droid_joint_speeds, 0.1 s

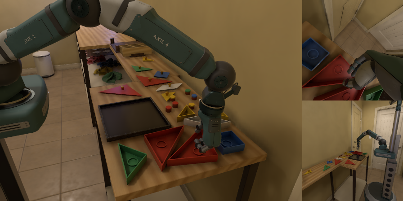R joints 29 54 68 63 67, 595 -258 84, -1 64 -77, -14 -76 -63, 17, tips 15 16 124, 21 47 121, 4 48 120. Torso joints 686. Base. Camera 266 -731 532, 29 83 -48, 94 -34 -1

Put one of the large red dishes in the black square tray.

[0.10, 0.28, -0.28, 0.02, 0.07, 0.82, 0.000, 0.000, 0.000, 0.000, 0.000, 0.000, 0.000, 0.000, 0.000, 0.000, 0.000, 0.000, 0.00]
